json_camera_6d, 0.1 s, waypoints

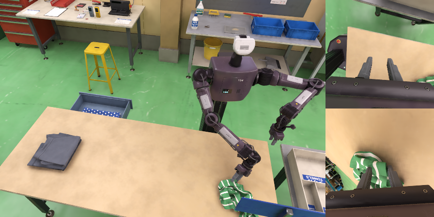R 480 479 1466, -50 82 29, 77 26 59, 36. L 754 225 1516, -1 73 68, -7 68 -73, 35. Base. Camera 2217, 1 -70 -72
{"right": {"position": [0.480, 0.479, 1.466], "rotation": [-0.405, -0.517, 0.754, 0.766, 0.259, 0.588], "gripper": 0.036}, "left": {"position": [0.754, 0.225, 1.516], "rotation": [0.998, 0.054, -0.043, -0.068, 0.678, -0.732], "gripper": 0.035}, "base": [0.000, 0.000, 0.000]}

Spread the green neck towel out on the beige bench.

{"right": {"position": [0.482, 0.480, 1.468], "rotation": [-0.404, -0.515, 0.756, 0.768, 0.259, 0.586], "gripper": 0.024}, "left": {"position": [0.754, 0.225, 1.516], "rotation": [0.997, 0.053, -0.046, -0.070, 0.675, -0.734], "gripper": 0.035}, "base": [0.000, 0.001, 0.000]}
